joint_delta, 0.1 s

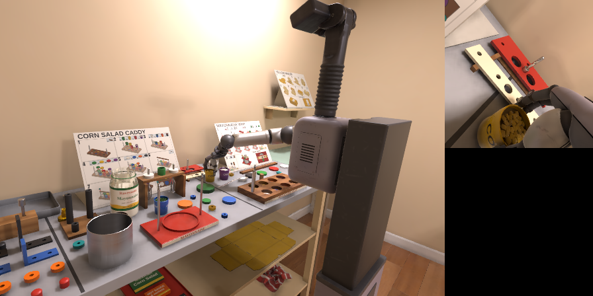R joints 78 29 88 79 -131 -59 62, 624 -49 900, 0 0 -100, 100 2 0, 51, tips 13 6 104, 20 69 106, 6 70 106, -9 34 55. Torso joints 810. Base. Camera -300 753 1317, 71 -67 -23, -68 -73 6

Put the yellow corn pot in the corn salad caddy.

R500500500500500500500484t500510500i500498499m500496499r500500500
